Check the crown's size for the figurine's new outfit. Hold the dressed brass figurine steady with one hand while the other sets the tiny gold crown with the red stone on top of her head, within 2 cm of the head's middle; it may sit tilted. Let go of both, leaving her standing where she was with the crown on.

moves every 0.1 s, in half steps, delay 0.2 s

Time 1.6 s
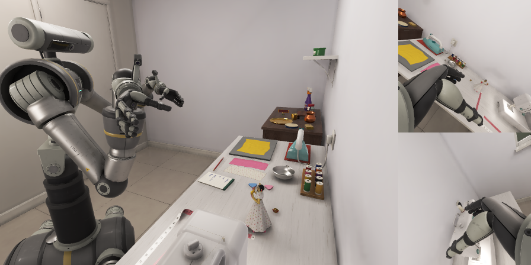C519 R475528358583531454449510415081t513490603i518589604m503590605r489590602l476588586e429589396 L466545504512537408404479480081t513510603i518411604m503411605r489410602l476412586e380576557

hold
Rm500499500
Ri498500500m500484499r500491501l500498501
Ri496500500m500463488r500464495l502480506
Ri496500500m501453468r502446473l505455497
Ri497500500m502464463r502456456l506448473
Rm501484473l504467460
Rm501496488l501489468
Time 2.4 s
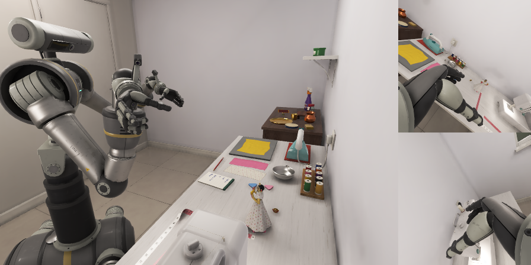C519 R475528358583531454449510415065t513490603i514589604m504545585r490543588l479554589e429589396 L466545504512537408404479480081t513510603i518411604m503411605r489410602l476412586e380576557

Rm500499494l500500488
Rm500500496r500501496l500500496
R502498501r500501496l501501498
R510494503496498499500r500500498l501500498
R521484506492496498500r500500499l500500499
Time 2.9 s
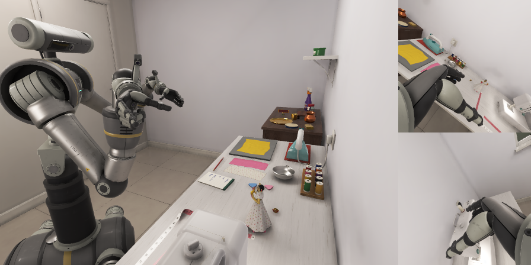C519 R475527358583531454449510415061t513489603i513589604m505537563r491533558l482532552e429589396 L466545504512537408404479480081t513510603i518411604m503411605r489410602l476412586e380576557

R536472513489494495500
R549460518484490491500e521486506
R562450529478486489500e522484509
R574440540472484488500e527478506
R583428551469482485500e532474505
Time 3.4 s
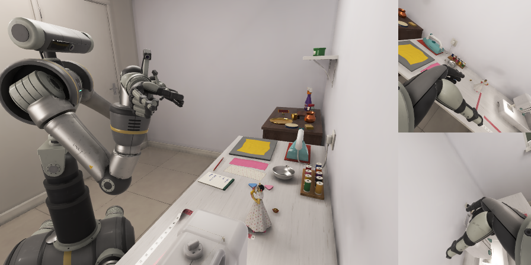C519 R484520361587523456455503411061t513489603i513589604m505537563r491534556l482532550e433586396 L466545504512537408404479480081t513510603i518411604m503411605r489410602l476412586e380576557

R594420565466478482500e534470504
R599414583460474480500e536464504
R598410600456470479500e537462502
R599408617455464476500e539456503
R596412634451460475500e539452501
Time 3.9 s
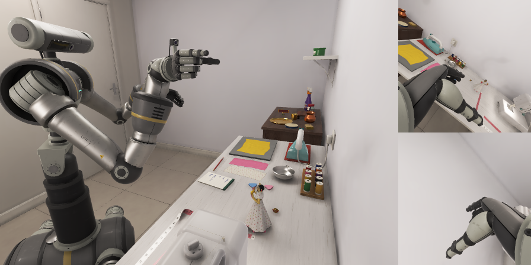C519 R509498379596497472471478407061t513489603i513589604m505537563r491534556l482532550e442578398 L466545504512537408404479480081t513510603i518411604m503411605r489410602l476412586e380576557

R592420650449458477500
R585432658447456480500
R577446664445454482500
R569464664444452486500e533436493
R563486656445452490500e530432490
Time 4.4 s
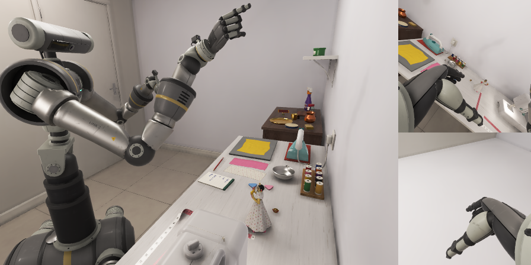C519 R534476419595474516497440420061t513489603i513589604m505537563r491534556l482532550e453564399 L466545504512537408404479480081t513510603i518411604m503411605r489410602l476412586e380576557

R559506640445454496500e528432489
R553526624445454503500e524434490
R552542601446458507500e520434489
R548552572449462512500e516432488
R543560544451466517500
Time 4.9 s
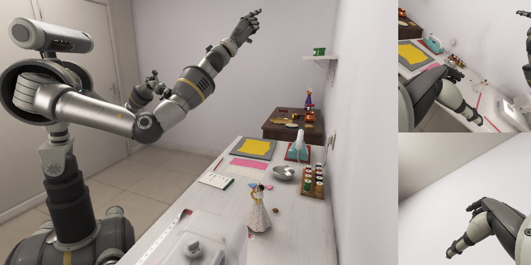C519 R550477459577491564520409463061t513489603i513589604m505537563r491534556l482532550e461547398 L466545504512537408404479480081t513510603i518411604m503411605r489410602l476412586e380576557

R541562516456470523500
R540562493459476526500e506440485
R533556472463482527500e503446488
R526552460467486528500e501450488
R520540445472490525500e500450487
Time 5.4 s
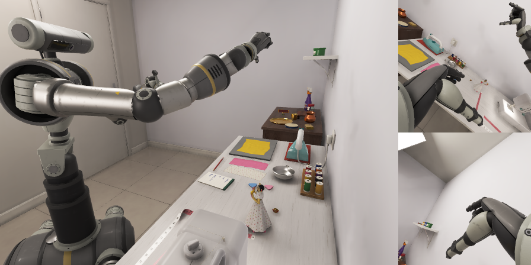C519 R560494466554533577541409510061t513489603i513589604m505537563r491534556l482532550e464530396 L466545504512537408404479480081t513510603i518411604m503411605r489410602l476412586e380576557

R516538440476492524500e499458489
R511528441481496523500
R508522444483498522500
R504514449486498519500
R500510456490500514500
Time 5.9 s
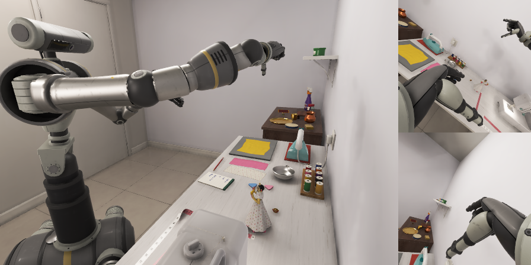C519 R564505451537561570559426533061t513489603i513589604m505537563r491534556l482532550e464518392 L466545504512537408404479480081t513510603i518411604m503411605r489410602l476412586e380576557

R499506466493500510500
R500506479496500507500
hold
hold
R500498500
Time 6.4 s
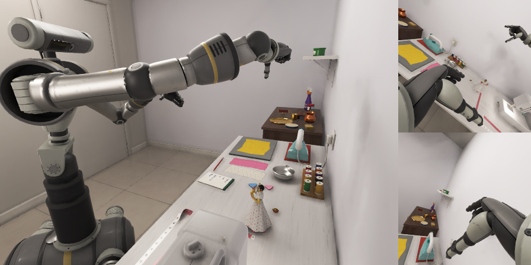C519 R564508442530569566566435538061t513489603i513589604m505537563r491534556l482532550e463514392 L466545504512537408404479480081t513510603i518411604m503411605r489410602l476412586e380576557

hold
R500500500
R502506501 L500504500
R504516501499500502500e506518495 L502514501e499504512
R504528501e510538486 L504526501499500502500e500510523
R506540502499500502500e515558477 L504534501e501520525
R506544502e518568474 L504540501e503530526
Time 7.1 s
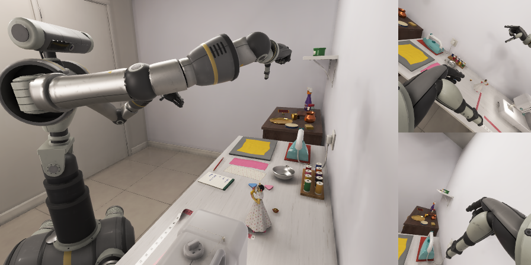C519 R564509442530569566566436538061t513489603i513589604m505537563r491534556l482532550e464515391 L466546504512537408404479480081t513510603i518411604m503411605r489410602l476412586e380577558

R504552501499500502500e521578473 L502548501499500502500e503538524
R504560501e520584475 L501554502e501542523
R504556501e518578474 L502552501e502542521
R502546501500500500500e519570477 L502544501e507542519
R500540500e519564478 L500540500500500500500e509542519
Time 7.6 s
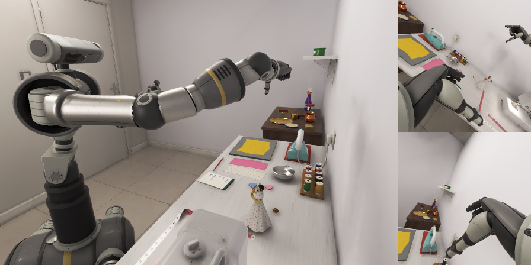C519 R566524442528570565568437538061t513489603i513589604m505537563r491534556l482532550e468534385 L467559504511537408405477480081t513510603i518411604m503411605r489410602l476412586e380585565

R502544501e518564480 L500542500e509542519
R502546501e518564482 L502544501499500502500e509542517
R500542500499500502500e517560484 L502542501e509540517
R500538500e517558484 L500536500e511540518
R500536500e519556485 L500536500e511542518
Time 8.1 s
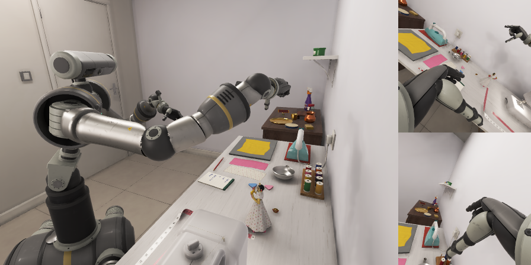C519 R567537443528571565568437538061t513489603i513589604m505537563r491534556l482532550e473553379 L467572504511537408405476479081t513510603i518411604m503411605r489410602l476412586e382597570

R500542500e517560484 L500540500e509542517
R500538500e517558486 L500540500e510542515
R500538500e516558488 L500546500499500502500e509544513
R498538499e516556488 L504554501498500506500e509546511
R498540499e515558490 L510568503495500509500e506550508
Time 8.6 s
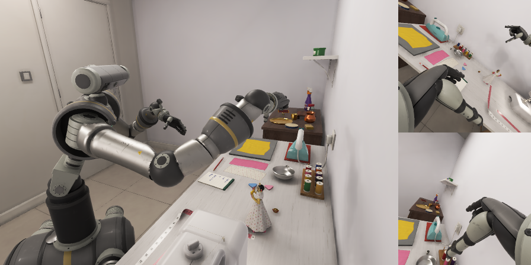C519 R567548442528571565569438538061t513489603i513589604m505537563r491534556l482532550e478569375 L467582504511537408405476479081t513510603i518411604m503411605r489410602l476412586e385608574

R498534499e515554490 L513574504495502511500e507554506
R498536499e515556492 L513586504496502513500e504558501
R498534499e515554492 L512586503496500515500e502556501
R498536499502498499500e512554493 L510586503496500515500e500554500
R496530499e512552495 L507576504496500513500e502550501
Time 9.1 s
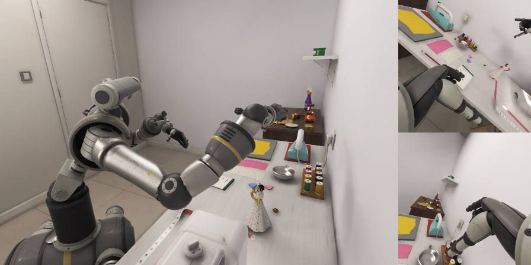C519 R566558442528571565568438538061t513489603i513589604m505537563r491534556l482532550e482584372 L470601505507535406407467481081t513510603i518411604m503411605r489410602l476412586e387622576

R496530499501500498500e512552495 L506576502494500513500e500550500
R496530499e513552498 L504576501494500513500e498550499
R496532499e513552500 L504574501497500512500e498548499
R496524499501500498500e513548500 L502560501497500510500e501544502
R494516498e514542502 L500544500498500508500e505538504
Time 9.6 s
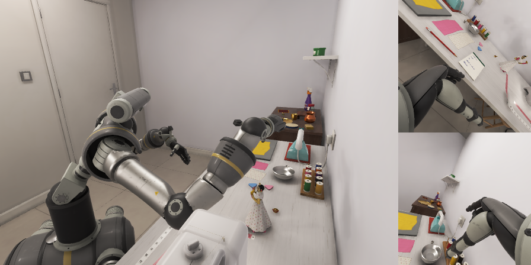C519 R565567442529570565568437538061t513489603i513589604m505537563r491534556l482532550e485598370 L471623505503531405413454483081t513510603i518411604m503411605r489410602l476412586e387636576

R496508499501500498500e509530505 L500526500e503524503
R496498499e505514506 L500510500499500502500
R496496499
L498504499
hold
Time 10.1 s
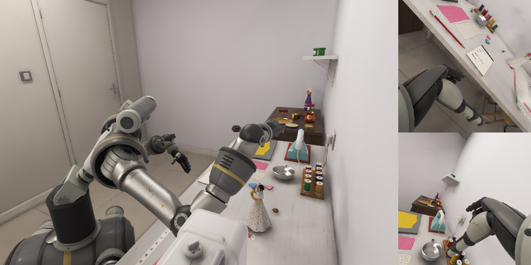C519 R565570442530569565567436538061t513489603i513589604m505537563r491534556l482532550e488607371 L472633506501529404415449483081t513510603i518411604m503411605r489410602l476412586e387644577

hold
hold
R501504502
R502512509497500503500
R503520518494500507500
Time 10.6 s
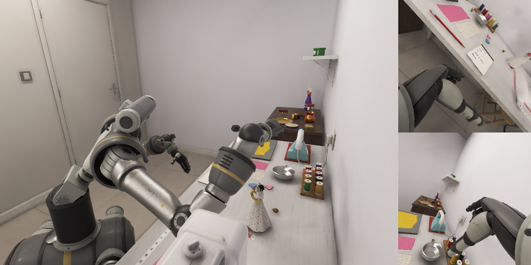C519 R564570442530569565567436538061t513489603i513589604m505537563r491534556l482532550e488608371 L471633505501529404416449483081t513510603i518411604m503411605r489410602l476412586e387644576

R503528524490500512500e508490507
R504538528487500515500e509484505
R505546533485502516500e512484508
R506554537480502519500e515482513
R506562537477504520500e516478515
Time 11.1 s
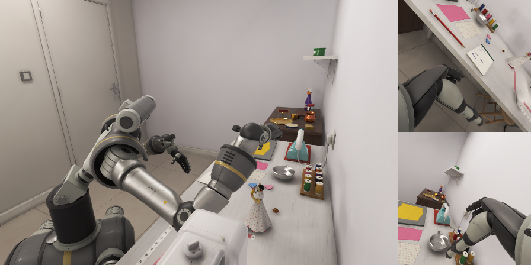C519 R565576446524576561571444542061t513489603i513589604m505537563r491534556l482532550e490606373 L471633505501529404416449483081t513510603i518411604m503411605r489410602l476412586e387644576

R503566534475508522500e516476515
R504572528471512521500e516474515
R506574523467514520500e516470515
R503572511467516520500e514470515
R504570499466520517500e514466515
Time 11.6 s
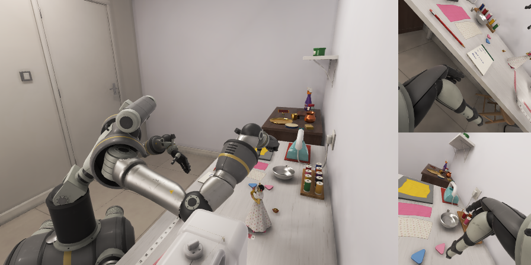C519 R566596456510592538584472547061t513489603i513589604m505537563r491534556l482532550e494600376 L472634505501529404416449483081t513510603i518411604m503411605r489410602l476412586e387644576

R507568490464522515500e513464514
R508562479464526510500e511464514
R509554469464526508500e509466513
R509548461465526504500e507466510
R511540455468528501500e507468510
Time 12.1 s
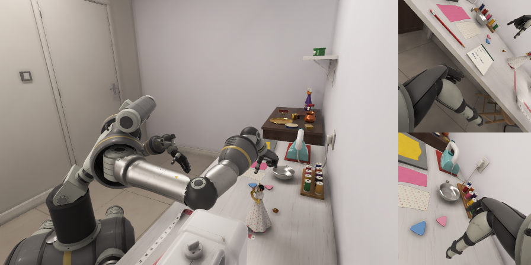C519 R567614452501600505595497533061t513489603i513589604m505537563r491534556l482532550e498591380 L471633505501529404416449484081t513510603i518411604m503411605r489410602l476412586e387644576

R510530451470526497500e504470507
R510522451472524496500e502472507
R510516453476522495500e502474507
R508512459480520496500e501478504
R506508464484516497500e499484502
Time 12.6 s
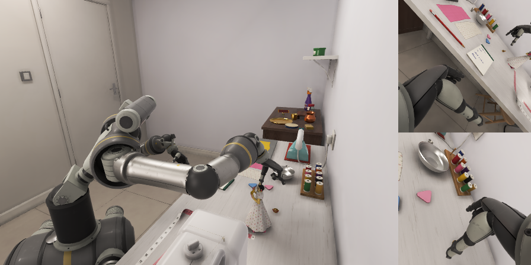C519 R570622439499597478600503508061t513489603i513589604m505537563r491534556l482532550e499582382 L471633505501529404416449483081t513510603i518411604m503411605r489410602l476412586e387644576

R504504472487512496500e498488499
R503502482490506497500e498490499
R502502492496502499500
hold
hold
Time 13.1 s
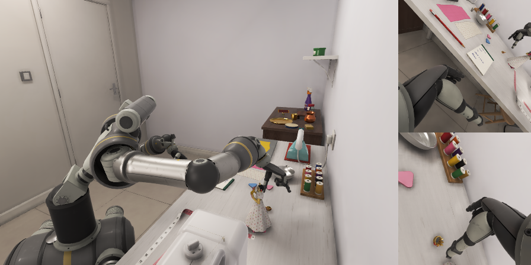C519 R571624430499594466600500497061t513489603i513589604m505537563r491534556l482532550e499578383 L471633505501529404416449484081t513510603i518411604m503411605r489410602l476412586e387644576

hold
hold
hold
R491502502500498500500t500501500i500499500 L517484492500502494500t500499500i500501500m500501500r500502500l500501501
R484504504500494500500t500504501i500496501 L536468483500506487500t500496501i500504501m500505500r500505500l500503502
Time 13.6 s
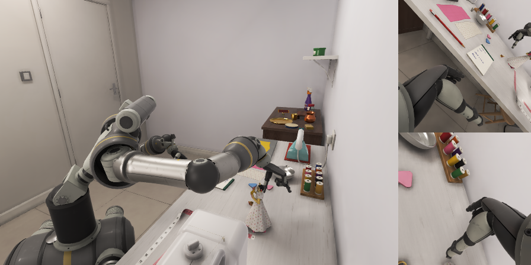C519 R571624430499594466600500497061t513489603i513589604m505537563r491534556l482532550e499578383 L471633505501529404416449484081t513510603i518411604m503411605r489410602l476412586e387644576

R482504503500492500500t500508501i500493501 L550456477499508481500t500492501i500507501m500508500r500508500l500506503
R478504504500492500500t500510501i500491501 L559450476500510479500t500492501i500507501m500505500r500505500l500504502
R474504505500490500500t500511500i500489500 L567448472500510477500t500494500i500506500m500505500r500505500
R473508507500490500500t500511500i500489500 L574450468499510477500t500498500i500501500m500501500r500504500l500502501
R471510506500488500500t500511500i500489500 L579458465499510477500t500493501i500503500m500503500l500503501
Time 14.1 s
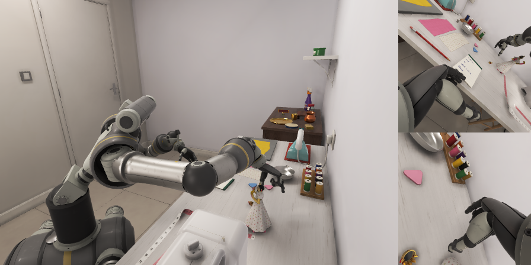C519 R566625431501594466600500503047t513499605i513580605m505537563r491534556l482532550e497579380 L483623500499529404408462490072t513502605i518419606m503417605r490417602l477417589e402647574

R469510506500488500500t500511500i500489500 L583466464500510477500t500499500i500501500l500499499
R470516504500488500500t500505500i500494500 L586476463500510479500t500496500m500501500l500500501
R472522502502488501500t500503500i500495500 L588486461500508479500t500502500m500501500
R477528501501490502500t500502500 L588494461499508481500t500502500m500501500l500499500
R484530499499494502500t500503500 L588500461499508481500l500501501
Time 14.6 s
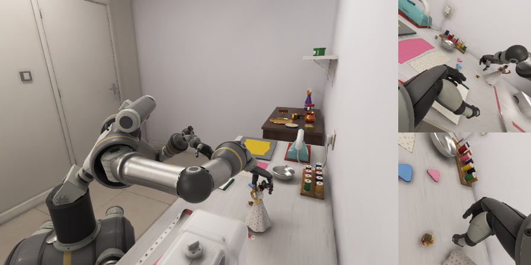C519 R559628433505594466599499514026t513513604i513565605m505537563r491534556l482532550e494580375 L505614490495529404402482500064t513497605i518422605m503420605r490421602l477418589e428647565

R490528499500496500500t500502500i500498500e495504494 L588502461499506483500
R495528496t500506499i500493499m500500498r500500498l501501498 L588502461499506483500e561490443
R499524496t499500500i499500500m501500500r500500499l501500500 L587502461499506483500e561476455
R501524496t499500500 L586506463499506483500e558458480
R501516496t500499500m500500501r500500501l500500501 L578502469500506485500e554448493
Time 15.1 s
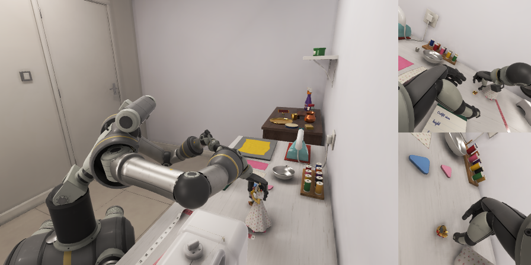C519 R555635432506594467598500519019t513517604i513560605m505537562r491534555l482533549e492582373 L529614479493529405400499507066t513500605i518422605m503421605r490421602l477420590e446644551

R499514496i500501500 L565502471500504487500e547452489
R501512498 L554504478501502490500e535468479
R500508500 L540502485500502492500e527482471
R500506500 L521500492
hold
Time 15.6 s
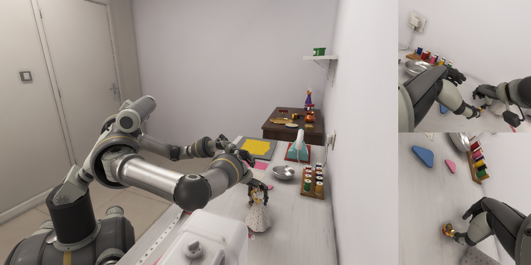C519 R555640432506594467598500519021t513516604i513562605m505537562r491534556l482533550e492584372 L548615471492530405401511512066t513500605i518422605m503421605r490421602l477420590e460633545

L500500500
hold
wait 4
R500490500
R498480499
R498472499500498500500
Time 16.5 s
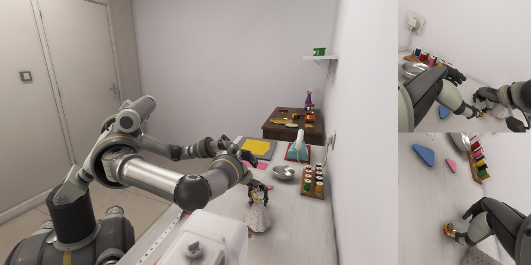C519 R556640432506594467598500519021t513516604i513562605m505537562r491534556l482533550e492585372 L549615471492530405401512512066t513500605i518422605m503421605r490421602l477420590e461632543

R496470501
R487476509
R479484515
R474494517
R474504517e503494505
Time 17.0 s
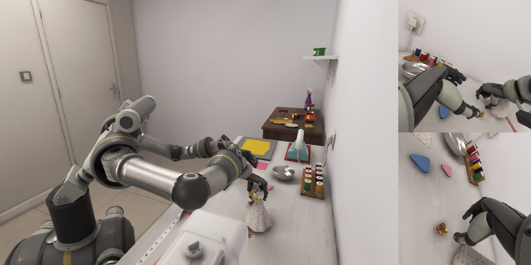C519 R554634432507594467598500520021t513516604i513562605m505537562r491534556l482533550e492583371 L549615471492530405401512512066t513500605i518422605m503421605r490421602l477420590e461632543

R480516513
R488524507
R495528503
R500524500
R501518498
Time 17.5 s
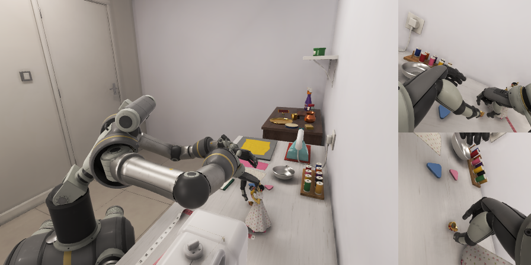C519 R548636436507594467598500519021t513516604i513562605m505537562r491534556l482533550e492583372 L549614471492530405401512512066t513500605i518422605m503421605r490421602l477420590e461631543

R499516498
hold
R500502500
hold
hold
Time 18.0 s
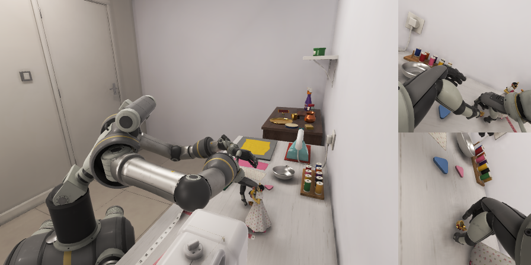C519 R548640436506594467598500520021t513516604i513562605m505537562r491534556l482533550e493585373 L549615471492530405401512512066t513500605i518422605m503421605r490421602l477420590e461631543

R502502501t500503500i500497500
R502502499t500504500i500496500
R502502499i500496500
Rt500504500i500496500
Ri500496500
Rt500503500i500495500
Rt500503500i500495500
Rt500503500i500495500
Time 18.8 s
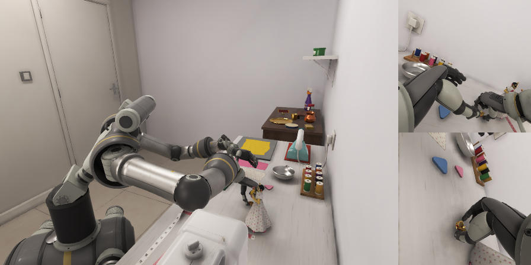C519 R549640436507594467598500520015t512520604i513559605m505537562r491534556l482533550e493585373 L549615471492530405401512512066t513500605i518422605m503421605r490421602l477420590e461631543

Rt500504500i500494500
Ri501494500
Rt500503500i501493499
R498502499t501501500i501496499
R499488498500498500500i501496499m500500499r500500499l500500499
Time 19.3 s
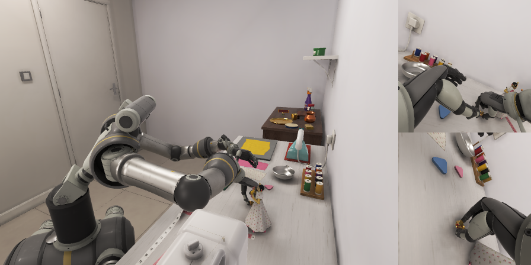C519 R549640436507594467598500520008t512525604i513554606m505537562r491534556l482533550e493585373 L549615471492530405401512512066t513500605i518422605m503421605r490421602l477420590e461631543

R499472498500496500500t500501499m500500498r500500498
R499452496500494500500t500502499
R499440496500492500500l501500499e490472491
R499430496500490500500e487476486
R500422494500490500500e487488486 L499502496i500501500m500502500r500502500l500501501
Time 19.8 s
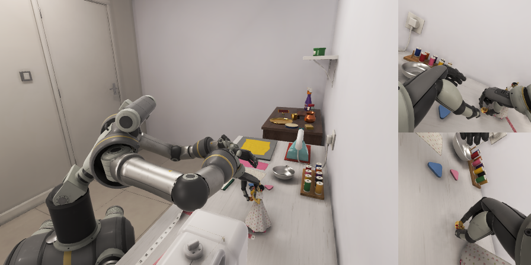C519 R549635435508594467598500522008t513524604i513551606m505537561r491534554l482533549e491583371 L549614471492530405401512512066t513500605i518422605m503421605r490421602l477420590e461631543

R498416491499488502500e489494488 L500502477i500500499m500501500r500503500l500503501
R499410489500486500500e489494488 L501502454502502501500t500496500i500502500m500501500
R497408482500482500500e484494483 L500502435t500500499i500501500m500501500
R497414474500478500500e481498480 L502504423502502499500i500502501m500501500
R496426463502474501500e471498471 L501504413502502499500t500497500i500504500m500502500
